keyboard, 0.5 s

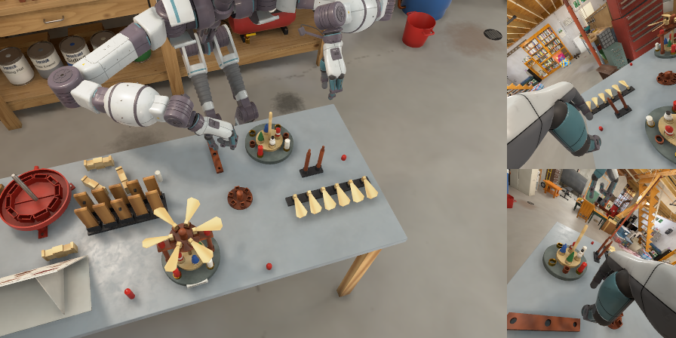R -109 1169 878, 8 100 0, 100 -8 -3, 25, tips 21 27 153, 22 90 155, 9 54 93. L 273 1023 1024, 1 100 -5, -29 5 96, 22, tips 21 -28 153, 22 -87 154, 9 -54 93. Base. Camera 1299, 0 83 55, 100 0 0

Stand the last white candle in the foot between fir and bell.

R> a131 f15 s35 e18 L> x1
